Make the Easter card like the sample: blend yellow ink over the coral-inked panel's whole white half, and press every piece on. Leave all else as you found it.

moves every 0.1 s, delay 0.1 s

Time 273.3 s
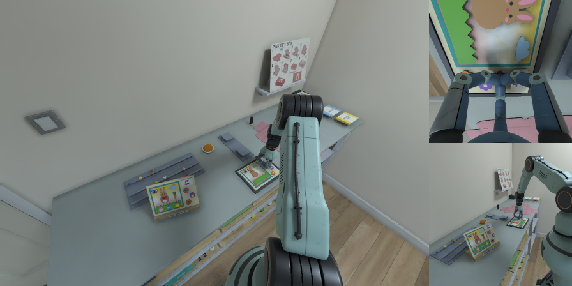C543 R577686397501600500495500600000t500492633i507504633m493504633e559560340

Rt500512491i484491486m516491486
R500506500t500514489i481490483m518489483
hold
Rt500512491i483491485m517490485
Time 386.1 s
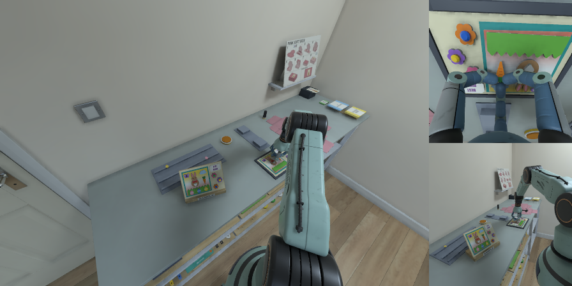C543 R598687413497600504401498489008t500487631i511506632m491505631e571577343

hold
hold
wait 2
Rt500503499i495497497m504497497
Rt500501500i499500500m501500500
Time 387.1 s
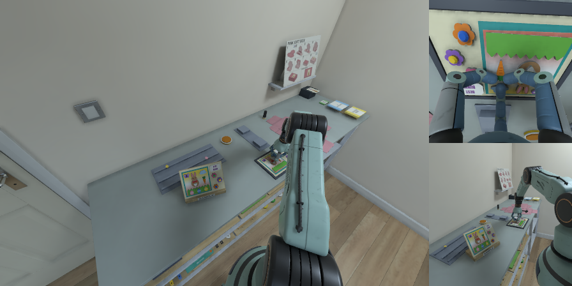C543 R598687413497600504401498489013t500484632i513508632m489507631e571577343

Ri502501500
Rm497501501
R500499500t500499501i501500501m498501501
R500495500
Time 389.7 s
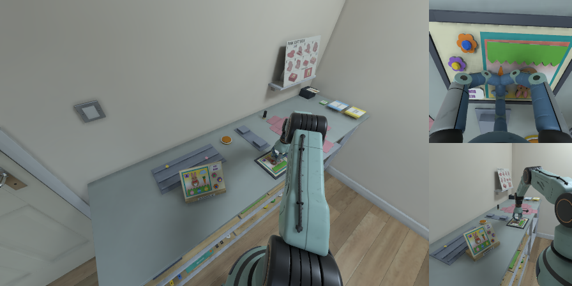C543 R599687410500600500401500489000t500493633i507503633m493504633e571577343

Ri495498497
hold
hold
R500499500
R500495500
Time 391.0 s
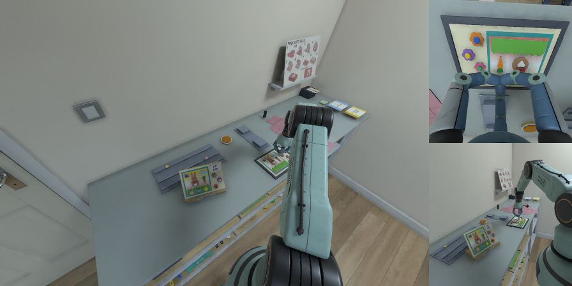C543 R599675410500600500401500489000t500492633i507503633m493504633e570570340

Rt500499501i498500500m502499500
Rt500484511i509506508m492505508
Rt500455518i529518517m465520518
Rt500443515i555533514m449530516
Rt500451505i549529507m452528507
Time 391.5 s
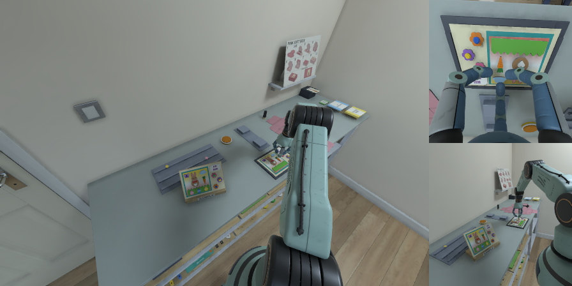C543 R599675410500600500401500489089t500444651i543526652m456525653e570570341

Rt500465496i535520497m467519496
Ri519510495m480511494
Rt500490497
Rt500496499
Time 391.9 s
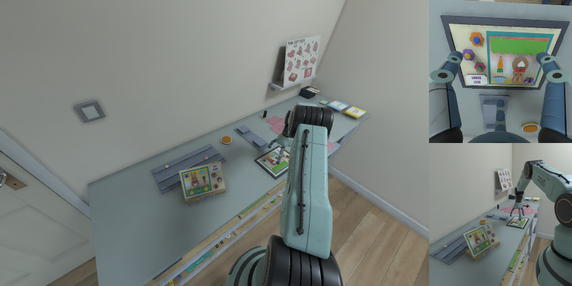C543 R599675410500600500401500489142t500419647i569540647m431540647e570570341

R497500500500501500500t500506500i495497499m505497499
R485500500500505500500t500517500i490494500m510495500
R470500500500509500500t500514500m510495500
R454500500500513500500t500509499i491495499m510495499
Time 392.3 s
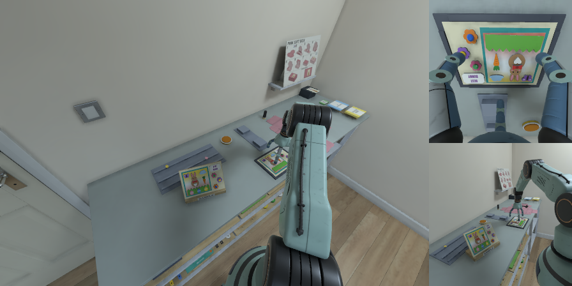C543 R590675410500600500400500499122t500433647i560535647m440535647e566567341

R442501500500516500500t500504500i491495500m509495500
R438501500499517500500t500504500i491495500m510494500
R437500500499518500500t500505500i490494500m510494500
R437501499500518500500t500506500i490494500m510494500
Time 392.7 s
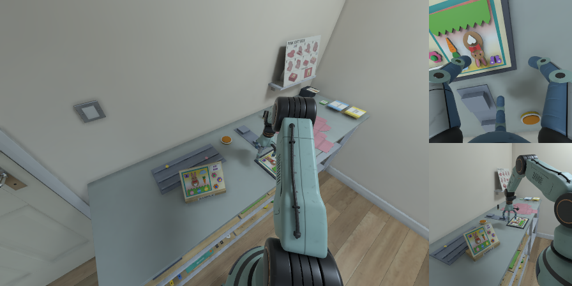C543 R566675411500600500402500522103t500437647i551529647m450529647e552562342

R436501499500518500500t500507500i490494500m510494500
R437501500500518501500t500508500i490494500m510494500
R437501500500518501500t500508500i490494500m510494500
R438501500500518500500t500508500i490494500m510494500
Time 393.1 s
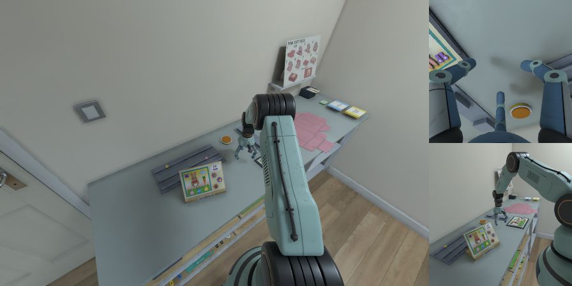C543 R538676410500600500412500548079t500447647i539522647m462522647e537560342

R437500500500518500500t500508500i489494500m510494500
R437500499500518501500t500511500i489494500m511494500
R437501500500518501500t500512500i489494500m511494500
R438502500500518500500t500512500i489494500m511494500
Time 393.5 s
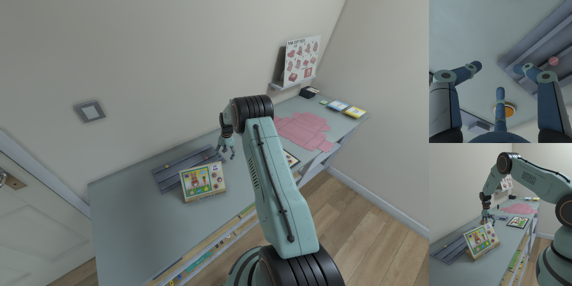C543 R510676410500600500429500570052t500459647i527516647m474515647e523563341

R442501500500517500500t500513500i495497500m505497500
R454500500501513501500t500513500i495497500m505497500
R468501500501509501500t500510499i499499499m501499499
R484500500500505501500t500505497i490494496m510494496
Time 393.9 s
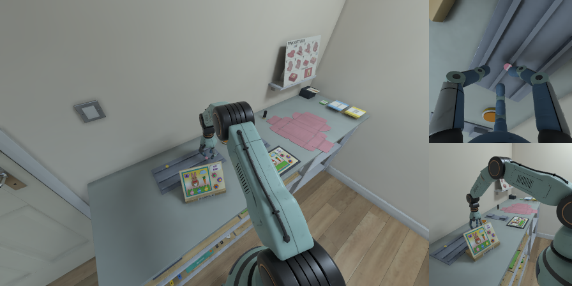C543 R489676410500600500444500583032t500474647i520512647m480511647e512568340

Rt500505500i499499500m501499500
R501500500500500500500t500507498i492495497m508495497
Rt500513495i486492492m514492492
Rt500499501i502501501m498501501
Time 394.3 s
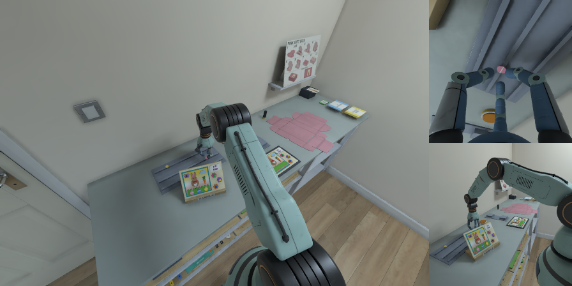C543 R488676410500600500446500584013t500483644i511506643m489506643e512568340

Rt500496502i507504503m492505503
hold
Rt500498501
Rm498501501
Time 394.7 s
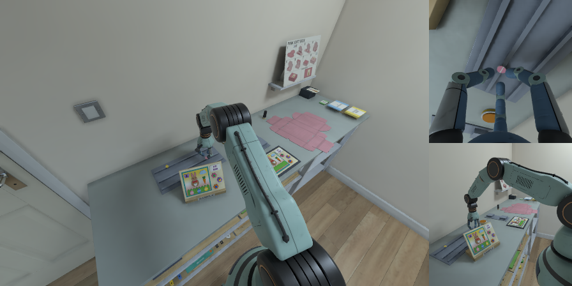C543 R488676410500600500446500584026t500479646i518510646m482511646e512568340

hold
R500502500
R499510500500499500500
R499517501
R499517501
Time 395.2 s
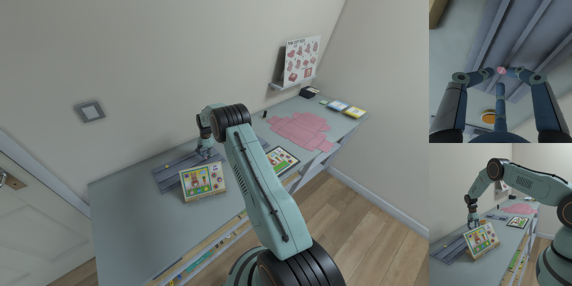C543 R488679410500600500445500583027t500478646i518510646m481511646e511571341

R500513501
R500507500
hold
hold
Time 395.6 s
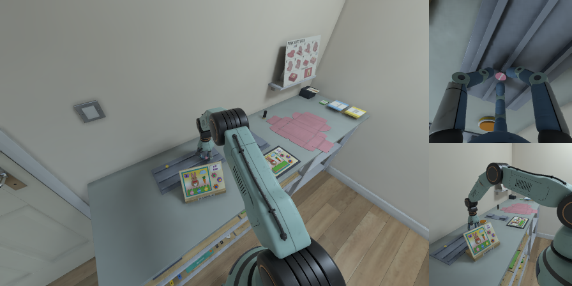C543 R488684411500600500445500583026t500478646i518510646m482510646e511573342

Rt500504500i497498500m504498500
hold
Rt500504500
Rt500504500i497498500m504498500
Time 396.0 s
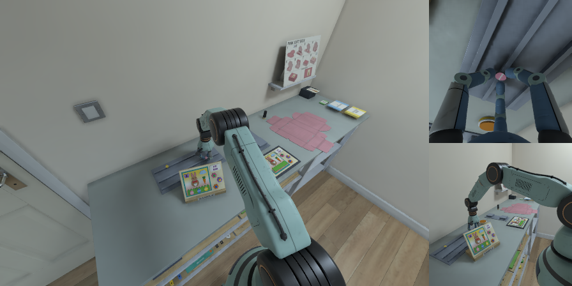C543 R488684411500600501445500583020t500482646i516509646m485509646e511573342

Rt500504500i497499500
Rt500504501i497499501m503498501
Rt500499500i497499501m503498501
Ri496498500m499500500
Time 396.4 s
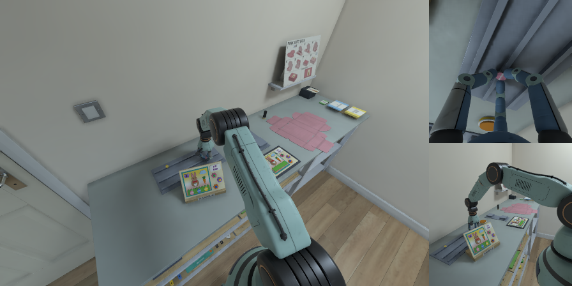C543 R488683411500600501445499583014t500485647i513507647m487507647e511573342

Rt500499499i495497500
Rt500508497i493496496m508496496
hold
R501501500
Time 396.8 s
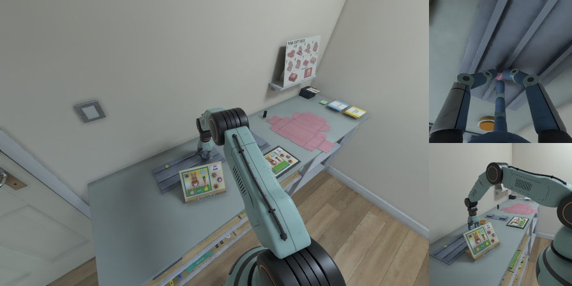C543 R488683411500600500445500583010t500487646i510506646m488507646e511573342

R501500500
R500498499t500503499m506497497
R502494499t500503499i494497497m507496497
R510488500t500504498i493497496m507496496
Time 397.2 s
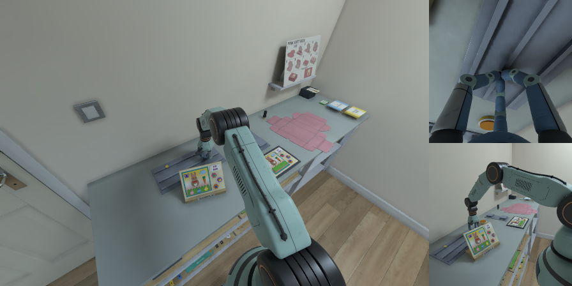C543 R488682410500600500445500583005t500490645i510505645m491505645e511572341

R522485501t500505497i492496495m508496495
R540490501t500506497i491495495m509495495
R554497501t500507496i490495494m510494494
R562500500t500508496i489494493m511494493
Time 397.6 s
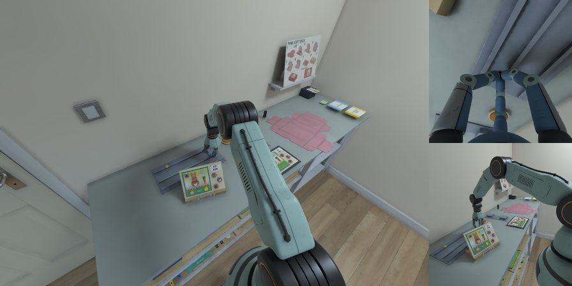C543 R504678411500600500445500583005t500490645i509505645m491505645e520565341

R563500500t500509496i488494493m512493493
R563500499t500510495i487493492m513493492
R563500496i486492491m514492491
R562500492t500511494i485492490m515492490
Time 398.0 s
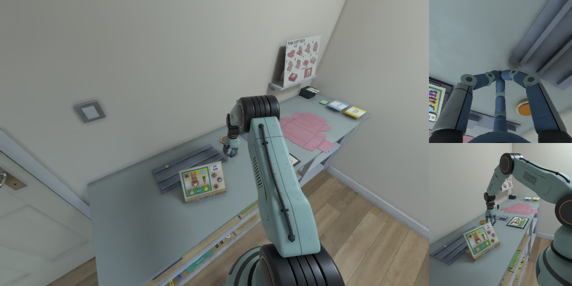C543 R532678410500600500445499583005t500490645i509505645m491505645e534561342

R561500488t500512493i484491489m516491489
R560500485
R559500481499499500500t500514492i482490488m518490487
R558500478i481490487m519489487
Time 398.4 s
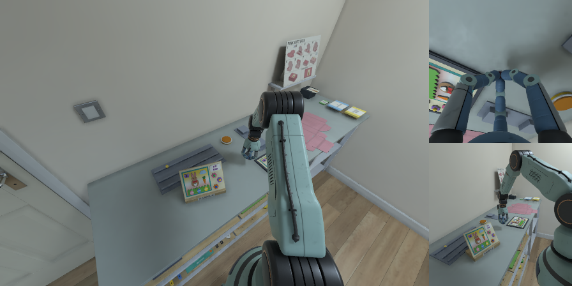C543 R559678403499600500444500583005t500490645i509505645m491505645e549557340

R556499476500500499500t500515491i480489486m520489486
R555500475t500516490i479489485m521488485
R552500477t500517490i478488484m521488484
R543500482t500518489i477488483m522488483
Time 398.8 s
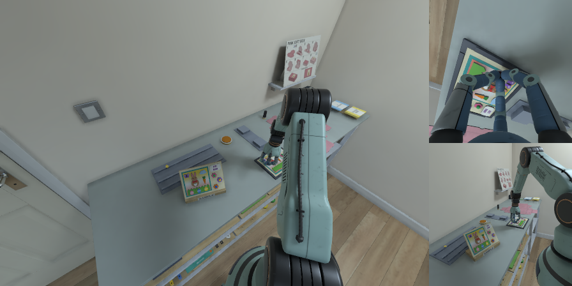C543 R584678393500600500444500583005t500490645i509505645m491505645e562554335

R529500488
R513500494
hold
R500500500
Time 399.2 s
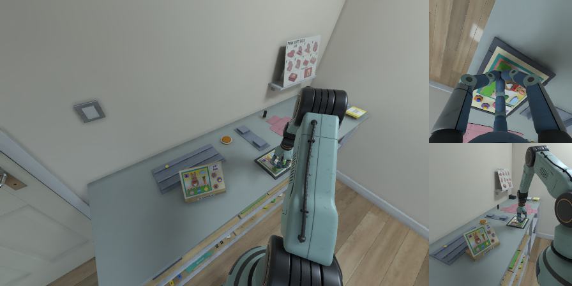C543 R591678389500600500444500583005t500490645i509505645m491505645e566553334

hold
hold
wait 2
R500505502500501500500
R500510502
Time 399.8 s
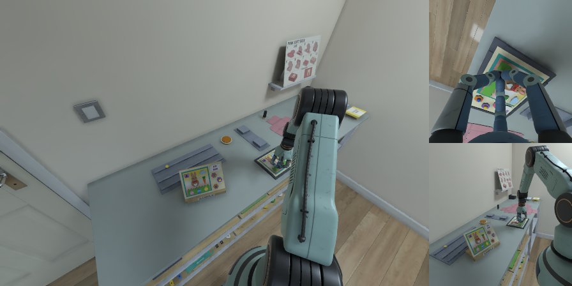C543 R592678390500600500445500583005t500490645i509505645m491505645e566554334

R500510501
R500508501
R500504501
R500502500
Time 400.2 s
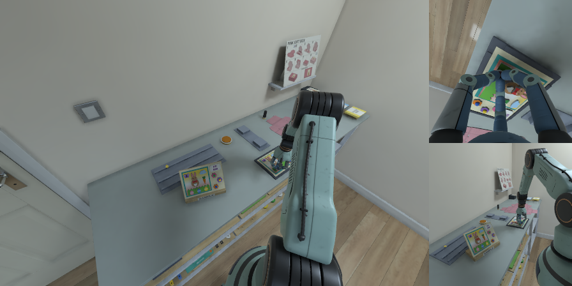C543 R592682390500600500445500584005t500490645i509505645m491505645e567557336

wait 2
Ri478488483
Rt500512493i484491489m516491489
Rt500501498i496498497m504498497
Rt500494501i505503501m495503501
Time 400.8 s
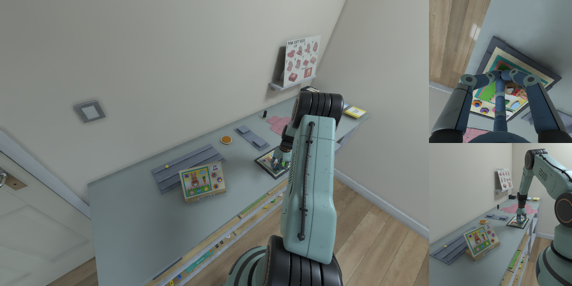C543 R592682390500600500445500584005t500490645i509505645m491505645e567557336

Rt500492502i506504502m493504502
Rt500492502i507505502m492505502
Rt500497501i504503501m496503501
Ri501501500
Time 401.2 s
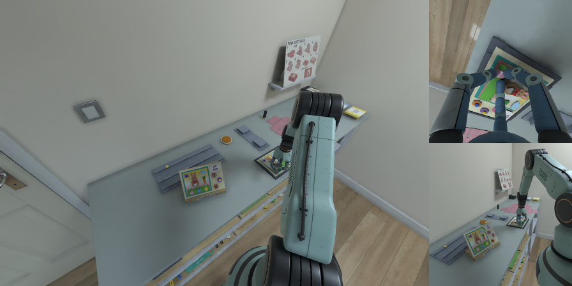C543 R592682390500600500445500584020t500482647i516509646m484509647e567557336

R500499500
R500496500
R500494500
R500496500
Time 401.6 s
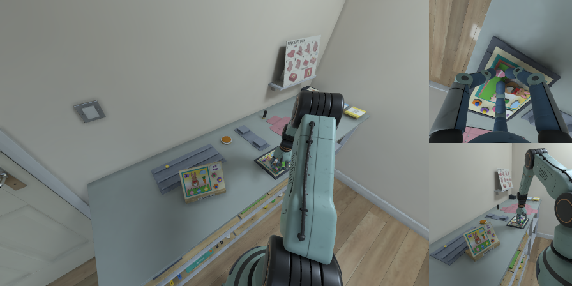C543 R592681390500600500445500584020t500482647i516509646m485509647e567556335

hold
R500500500
hold
Rt500506500i496498500m504497500
hold
Rt500506500i496498500m505497500
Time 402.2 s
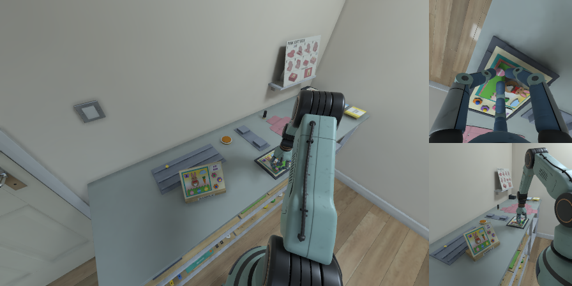C543 R592681390500600500445500584013t500486647i513508647m487507647e567555335

Rt500506500i496498500m505497500
Rt500506500i496498500m505498500
Rt500506500i496498500m505497500
Ri496497500m505497500
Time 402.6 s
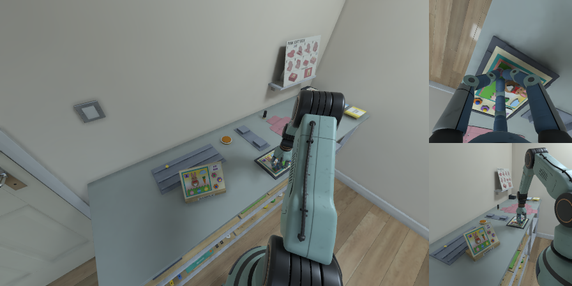C543 R592681390500600500445500584003t500492647i510506647m491505647e567555335

R500504499t500503499i496497500m505497499
R500508499i495497500
R500507500t500505497i496497497m506496496
R500505500t500510496i491495494m510494494
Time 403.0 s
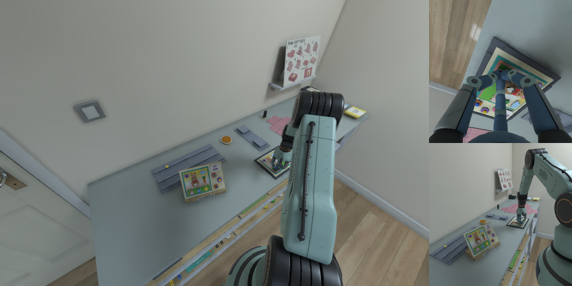C543 R592682390500600500445500584000t500493648i507504648m493504648e567556336

Rt500517490i482490486m520489485
Rt500524485i474485479m528484478
hold
R499504500
Rt500522486
R499500500
R499496500
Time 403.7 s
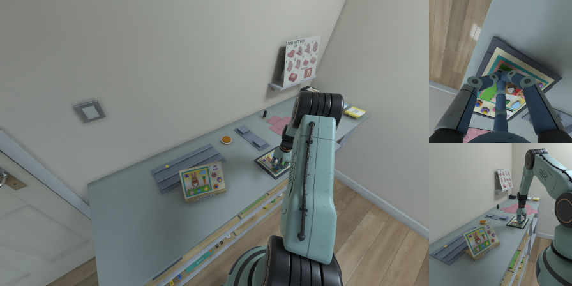C543 R592682390500600500445500584000t500495647i506504646m495504647e567556336

R499495500
hold
hold
hold
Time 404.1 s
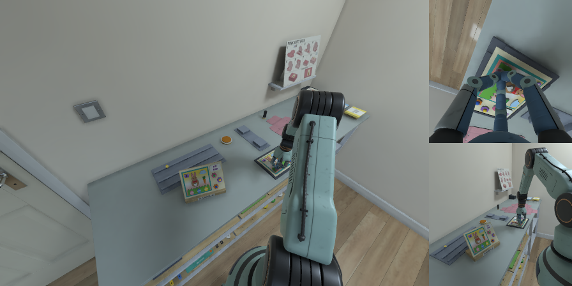C543 R591681390500600500445500584000t500496647i506504646m495504647e567555335

R497500505
R494500510
R493501512t500519488i478487483m524485481
R494502510t500512492i486492490m516490488
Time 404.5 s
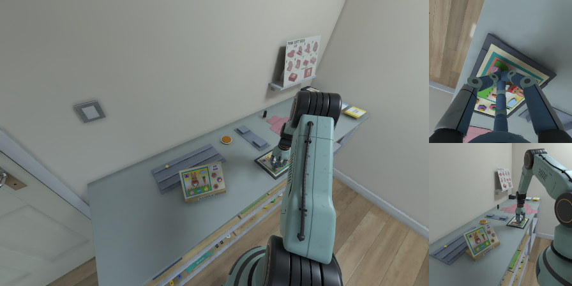C543 R589681393500600500445500584000t500495647i506504646m495504647e565557336

R496504506t500506496i494497496m508495495
R498506502t500502498i498499498m504498497
R500505500
R500502500m504498497
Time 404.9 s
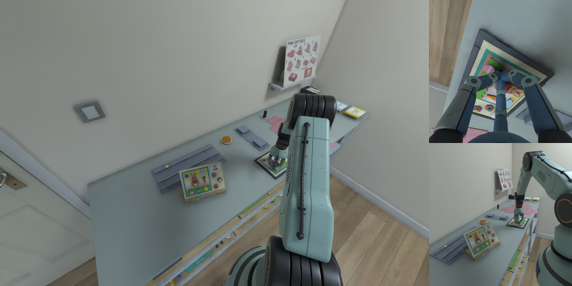C543 R588683395500600500445500584000t500494647i507505646m494505647e565559338

hold
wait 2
R501500499
hold
R501500498
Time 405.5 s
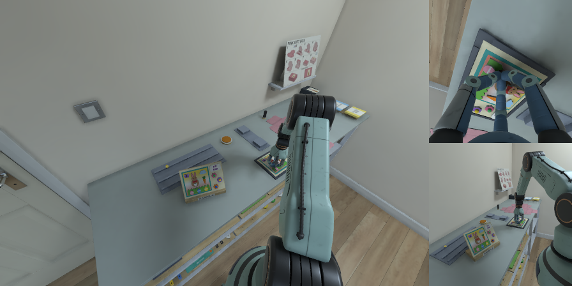C543 R588683395500600500445500584000t500494646i507505646m494505647e565559337

R501500498t500503498
R501500498
R501500498
hold
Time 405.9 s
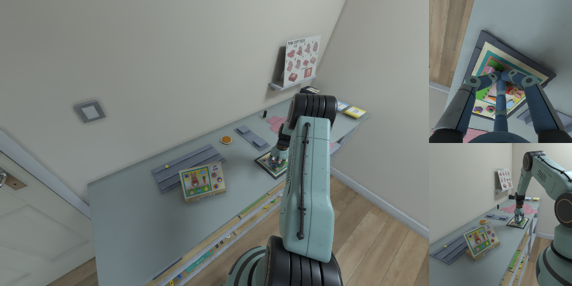C543 R589683394500600500445500584000t500494646i507505646m494505647e565559337

hold
hold
Ri496498498
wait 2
R501496499
R502493497
R507494490
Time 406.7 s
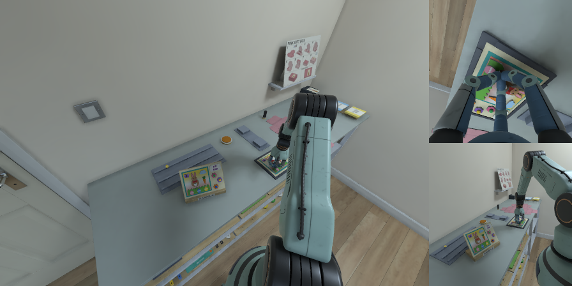C543 R589681393500600500445500584000t500494646i507505646m494505647e565557336

R511498483
R513500480
R512501481
R508504487i495497498
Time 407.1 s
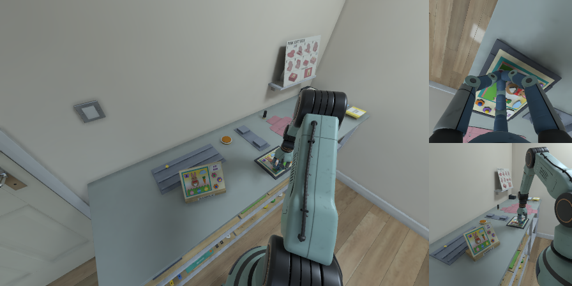C543 R594681386500600500445500584000t500494646i507505646m494505647e568554333

R503506495m504498498
R500505500
R499502502
hold
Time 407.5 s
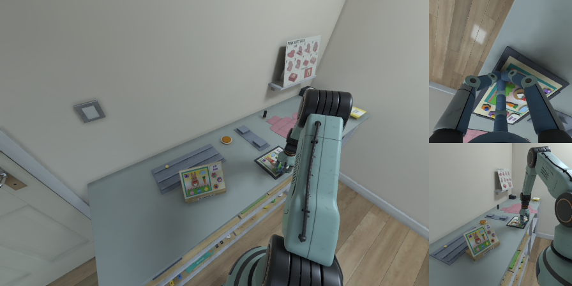C543 R595683384500600500445500584000t500494646i507505646m494505647e569554333

R499500502
hold
hold
hold
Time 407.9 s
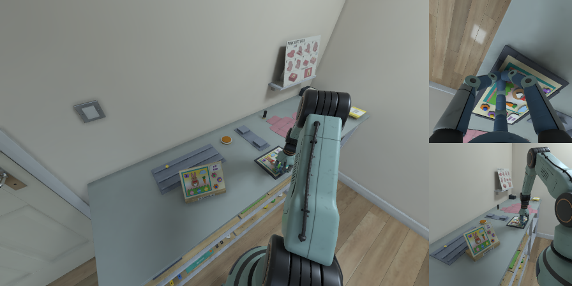C543 R595683385500600500445500584000t500494646i507505646m494505647e569555334

hold
hold
hold
R499500501
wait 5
R500500501
R499500501
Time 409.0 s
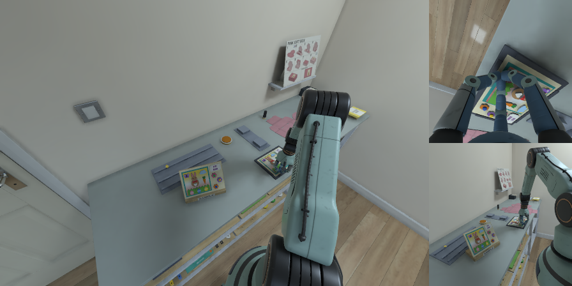C543 R595683385500600500445500584000t500494646i507505646m494505647e569555334

hold
hold
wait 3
R501499499t500502498i497498498m503498498
R501498498t500494500i503501500m496502500
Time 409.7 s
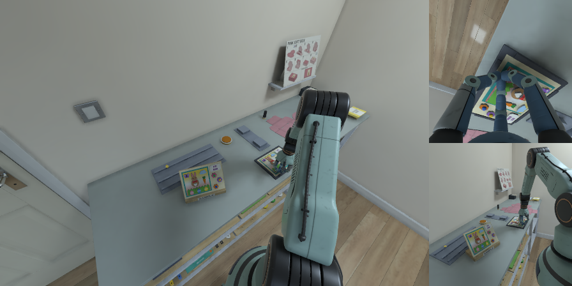C543 R594683385500600500445500584000t500494646i507505646m494505647e569555334

R501493499t500486500i509505500m489507500
R499488500t500484501i511507501m487508501
R490486503
R478487507t500495500m495503500
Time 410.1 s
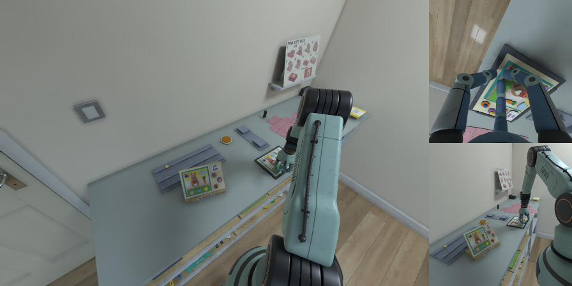C543 R594679385500600500445500584023t500479647i515509646m484511647e567552332

R461492513i502501500m498500500
R447497518t500501500m500499500
R440500520m500499500
R438500521
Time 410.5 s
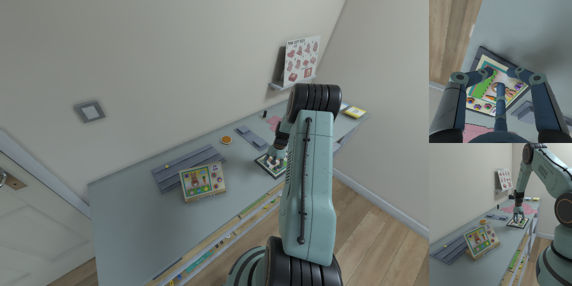C543 R575676391501600500445500584029t500477647i518511647m481512647e555551335

R439500520t500501500
R438500521m501499500
R439500521
R439501520
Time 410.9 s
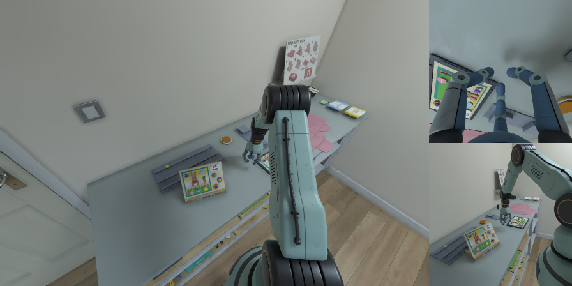C543 R548676400501600500445501584027t500478647i518511647m481511647e540554338

R437501518
R438500516
R437500511
R435500506
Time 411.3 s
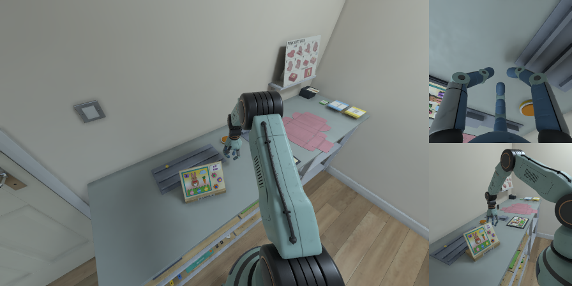C543 R520676408501600500445501584027t500478647i518511647m482511647e526561340

R436500499
R437500494
R436500490
R436500488
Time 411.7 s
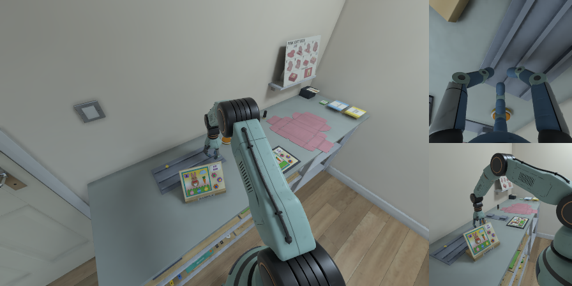C543 R491676407500600500445501584027t500478647i518511647m482511647e511565338

R437500487
R436501486
R436500486
R437500487
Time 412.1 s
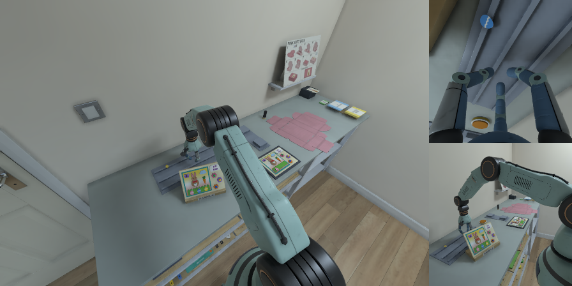C543 R463676401500600500445501584027t500478647i518511647m482511647e497571335

R438500487
R440501488
R452501490
R466501493
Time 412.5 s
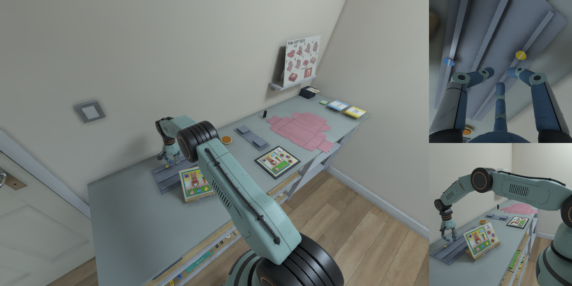C543 R434676395500600499445501584027t500478647i518511647m482511647e485585331

R483500497
hold
hold
hold
